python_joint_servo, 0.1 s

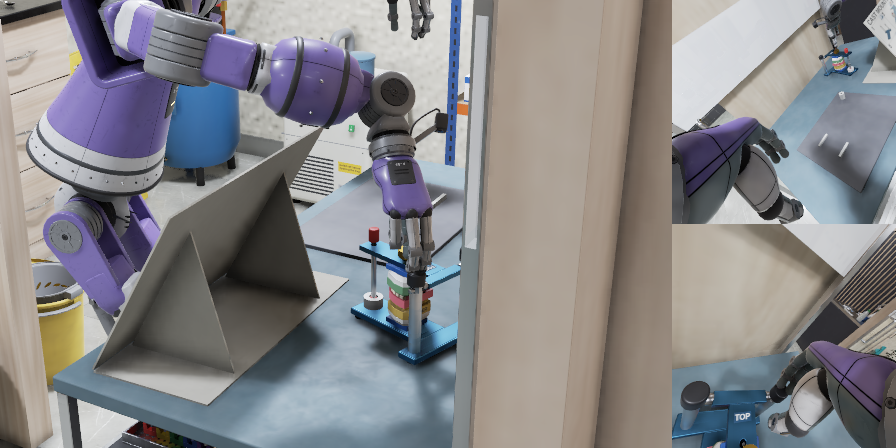R joints 128 63 -123 85 60 -76 101, 535 -495 154, 2 -2 -100, 32 -95 2, 33, tips 15 22 125, 23 71 125, 6 70 124, -10 40 66. L joints 98 76 -56 113 100 -73 -8, 446 266 293, 0 0 -100, -70 71 0, 58, tips 14 -10 124, 23 -83 126, 6 -83 125, -10 -40 66. Torso joints 467. Base. Camera 647 -1857 798, -15 90 -40, 99 16 0
right.servo_j([2.238, 1.099, -2.152, 1.487, 1.043, -1.319, 1.766])
right.gripper.move(0.033)
right.move_thumb(0.015, 0.022, 0.125)
right.move_index(0.023, 0.071, 0.125)
right.move_middle(0.006, 0.070, 0.124)
right.move_ring(-0.010, 0.040, 0.066)
left.servo_j([1.706, 1.325, -0.983, 1.979, 1.744, -1.278, -0.135])
left.gripper.move(0.058)
left.move_thumb(0.014, -0.010, 0.124)
left.move_index(0.023, -0.083, 0.126)
left.move_middle(0.006, -0.083, 0.125)
left.move_ring(-0.010, -0.040, 0.066)
torso.move(0.467)
base.move(0.000, 0.000, 0.000)

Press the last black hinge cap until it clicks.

right.servo_j([2.215, 1.092, -2.155, 1.465, 1.066, -1.297, 1.753])
right.gripper.move(0.034)
right.move_index(0.023, 0.072, 0.125)
right.move_middle(0.006, 0.071, 0.125)
right.move_ring(-0.010, 0.040, 0.065)
left.servo_j([1.712, 1.316, -0.982, 1.974, 1.740, -1.285, -0.130])
left.gripper.move(0.059)
left.move_index(0.023, -0.084, 0.126)
